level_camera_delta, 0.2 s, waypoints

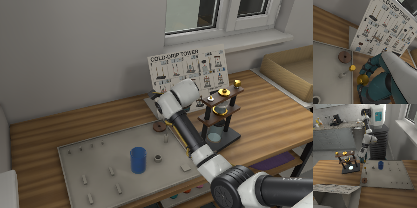R 94 659 793, 0 100 0, 3 0 100, 21, tips 14 30 124, 23 65 126, 6 65 125, -10 42 56, -22 42 51. Base. Camera 825, 2 60 80, 100 -4 0

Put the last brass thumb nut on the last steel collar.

R506478501500480500485t501510497i499493499m500496499r500500500l501499501 B500500500
